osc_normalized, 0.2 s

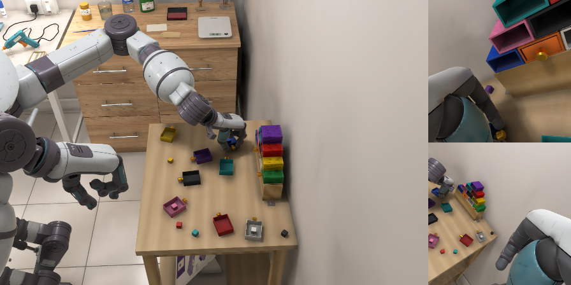R 545 -315 1208, 0 1 -100, 91 42 0, 11, tips 21 35 153, 23 80 154, 9 54 92. L 852 211 823, 7 6 -100, -88 -46 -9, 9, tips 21 -37 153, 23 -77 155, 9 -56 79. Base. Camera 744 -831 1834, 3 72 -69, 100 -5 -1

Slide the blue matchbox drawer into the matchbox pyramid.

[0.000, 0.000, 0.000, 0.000, 0.000, 0.000, 0.80, 0.000, 0.000, 0.000, 0.000, 0.000, 0.000, 0.000, 0.000, 0.000, -0.001, 0.001, 0.100, 0.008, 0.008, 0.000, 0.84, 0.000, -0.007, -0.001, 0.000, 0.000, 0.000, 0.000, 0.000, 0.000, 0.000, 0.000, 0.000]
